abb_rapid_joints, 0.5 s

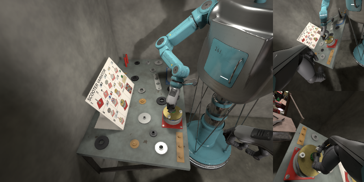R joints 54 25 -85 110 23 -67 56, 394 6 104, 1 1 -100, 83 56 1, 7, tips 18 31 107, 18 61 108, 7 45 63. L joints 41 87 -38 113 113 -63 -47, 373 350 283, 0 0 -100, -42 91 0, 14, tips 17 -27 106, 17 -68 108, 6 -44 74. Torso joints 430. Base. Camera 692 438 757, -18 -71 -69, -93 35 -12
T_ROB_R: MoveAbsJ [53.5,24.7,-84.9,110.1,22.5,-67.4,55.8], vmax, fine, tool0;
T_ROB_R: g_MoveTo 6.7;
T_ROB_R: Set_thumb [17.5,30.9,106.9];
T_ROB_R: Set_index [18.4,60.5,107.6];
T_ROB_R: Set_middle [6.5,44.6,62.9];
T_ROB_L: MoveAbsJ [40.8,86.8,-38.5,112.6,113.3,-63.1,-46.6], vmax, fine, tool0;
T_ROB_L: g_MoveTo 14.3;
T_ROB_L: Set_thumb [17.4,-26.6,106.5];
T_ROB_L: Set_index [17.1,-68.1,107.6];
T_ROB_L: Set_middle [6.2,-43.7,74.0];
Set_torso [429.9];
Set_base [0.0,0.0,0.0];

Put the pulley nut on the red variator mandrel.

T_ROB_R: MoveAbsJ [41.9,5.1,-76.6,99.6,1.4,-109.2,95.5], vmax, fine, tool0;
T_ROB_R: g_MoveTo 0.0;
T_ROB_R: Set_thumb [18.2,38.9,103.0];
T_ROB_R: Set_index [20.1,50.7,102.6];
T_ROB_R: Set_middle [6.6,44.7,62.9];
T_ROB_L: MoveAbsJ [41.0,86.7,-38.4,112.6,113.2,-63.3,-46.5], vmax, fine, tool0;
T_ROB_L: g_MoveTo 14.9;
T_ROB_L: Set_thumb [16.7,-26.4,106.6];
T_ROB_L: Set_index [17.1,-67.9,107.5];
T_ROB_L: Set_middle [6.2,-43.9,73.9];
Set_base [0.0,0.1,0.0];
